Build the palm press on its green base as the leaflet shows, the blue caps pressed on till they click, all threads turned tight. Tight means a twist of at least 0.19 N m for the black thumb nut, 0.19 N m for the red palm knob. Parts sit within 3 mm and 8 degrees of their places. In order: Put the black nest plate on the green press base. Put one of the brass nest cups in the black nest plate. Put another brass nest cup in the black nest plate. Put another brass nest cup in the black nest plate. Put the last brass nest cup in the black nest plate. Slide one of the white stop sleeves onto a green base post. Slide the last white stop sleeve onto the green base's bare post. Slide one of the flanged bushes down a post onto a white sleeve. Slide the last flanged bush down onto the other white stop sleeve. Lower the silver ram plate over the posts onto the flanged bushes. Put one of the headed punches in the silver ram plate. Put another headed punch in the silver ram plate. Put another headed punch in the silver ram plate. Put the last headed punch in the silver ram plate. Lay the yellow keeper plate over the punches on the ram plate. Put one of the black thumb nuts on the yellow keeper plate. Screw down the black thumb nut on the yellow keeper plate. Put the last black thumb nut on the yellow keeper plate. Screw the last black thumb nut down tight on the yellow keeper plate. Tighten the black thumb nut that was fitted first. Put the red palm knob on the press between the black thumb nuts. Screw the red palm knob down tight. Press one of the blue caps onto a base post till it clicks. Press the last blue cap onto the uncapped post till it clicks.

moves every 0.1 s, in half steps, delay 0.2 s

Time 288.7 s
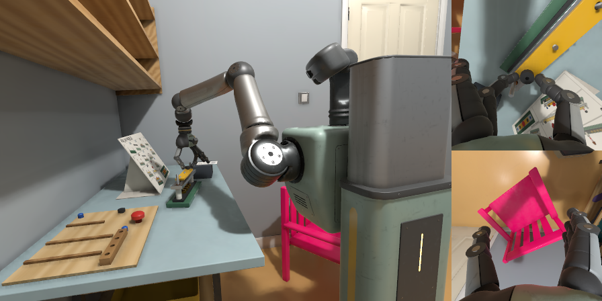C509 R656551544500600500404500472126t500425645i523574647m500574647r477574647e681472473 L453555502500600500428500431027t500523645i523403634m500479646r477402633e515468453

hold
Li500498499r500497497
hold
Lt500499500m500501500r500496496
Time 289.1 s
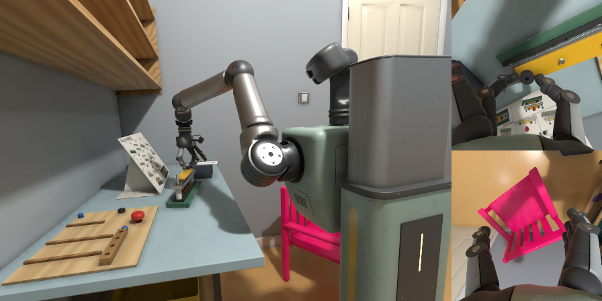C509 R656552544500600500404500472126t500425645i523574647m500574647r477574647e681472473 L453555502500600500446500416028t500523645i523398630m500478646r477400632e514467452

hold
L500498500502504500500t500494498i500500499m500509497r500498498
L500498500502508500500t500499500i500498498m500501500r500496497
L500498498500516500500i500498498
L500498498500550500500t500492498i500499499m500510497r500498498
L500500498500588500500t500484494i500502501m500523490r500503502
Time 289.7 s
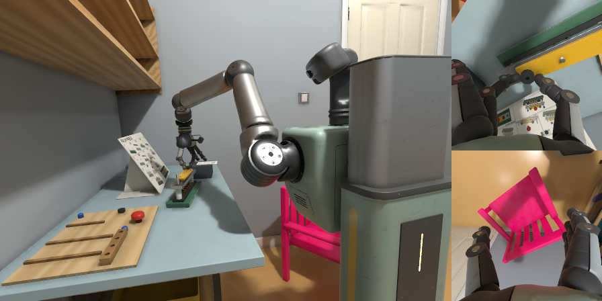C509 R656551544500600500404500472126t500425645i523574647m500574647r477574647e681472473 L453555502500600500442500419024t500522644i523401632m500481646r477400632e514467453

L500500498500606500500t500480492i500505504m500528487r500506505
L500498498500608500500t500484494i500506504m500523490r500506505
L499498496500610500500i500504503m500521491r500506505
L499498496500608500500t500486495i500503502m500519492r500506505
